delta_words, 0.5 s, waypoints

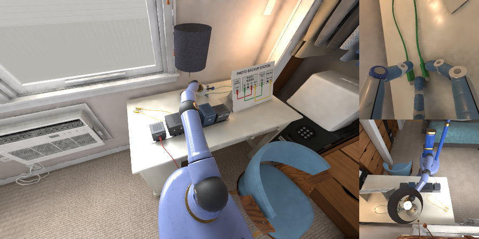R 232 630 866, 51 65 56, -43 76 -49, 26, tips 0 -21 146, 19 10 146, -18 11 146. Base. Camera 655, 0 75 66, 100 0 0

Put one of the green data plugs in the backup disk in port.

R right 2 down 8 away 4 tipaway 0 open 1t500500500i500500500m500500500 B500500500
